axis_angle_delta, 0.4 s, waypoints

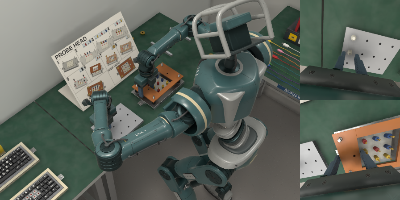R 373 84 59, -1 0 -100, 0 -100 0, 63. L 361 360 53, 0 0 -100, 0 -100 0, 28. Base. Camera -385 871 1357, 43 -45 -78, -74 -68 -1

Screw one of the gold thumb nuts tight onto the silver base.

right position: 0.5 -0.8 2.1; rotation: -0.10 0.07 0.99 1.0
left position: 0.0 0.0 0.8; rotation: 0.97 0.07 -0.23 0.1
base: 0.0 0.0 0.0
